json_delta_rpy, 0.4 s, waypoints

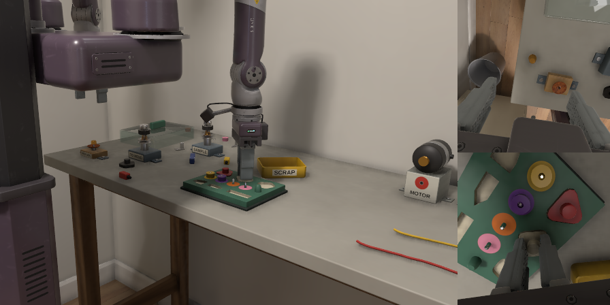R 317 -205 34, 0 0 -100, 66 75 0, 19. L 283 326 152, -1 0 -100, 0 -100 0, 94. Base. Camera -479 -793 356, 75 60 -27, 63 -78 2

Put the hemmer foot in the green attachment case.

{"right": {"position": {"x": 0.7, "y": 1.2, "z": 14.5}, "grip": 0.31}, "left": {"position": {"x": 0.1, "y": 0.0, "z": 0.0}}, "base": {"forward": -0.2, "left": -0.1, "turn_left": 0.0}}
